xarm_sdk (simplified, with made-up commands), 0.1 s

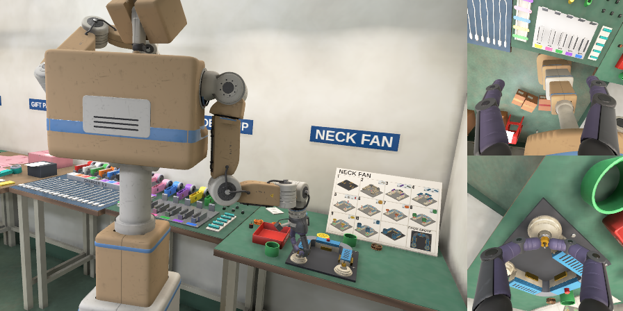R 142 -545 30, 7 -15 -99, 91 42 0, 9, tips 0 -14 129, 0 12 130. L 392 117 458, 0 0 -100, 0 -100 0, 126, tips 0 75 146, 0 -74 147. Base. Camera -917 -425 558, 98 13 -18, 14 -99 7
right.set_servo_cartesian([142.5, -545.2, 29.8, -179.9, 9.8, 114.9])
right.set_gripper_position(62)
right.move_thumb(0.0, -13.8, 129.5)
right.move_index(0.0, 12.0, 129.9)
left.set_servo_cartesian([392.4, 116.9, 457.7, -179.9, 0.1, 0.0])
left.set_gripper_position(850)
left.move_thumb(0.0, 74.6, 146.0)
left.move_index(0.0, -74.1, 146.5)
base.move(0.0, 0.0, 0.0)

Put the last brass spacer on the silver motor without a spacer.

right.set_servo_cartesian([143.0, -545.2, 28.2, -180.0, 9.9, 114.8])
right.set_gripper_position(0)
right.move_thumb(0.0, -11.8, 128.4)
right.move_index(0.0, 8.8, 128.6)
left.set_servo_cartesian([392.6, 116.9, 457.6, -179.9, 0.1, 0.0])
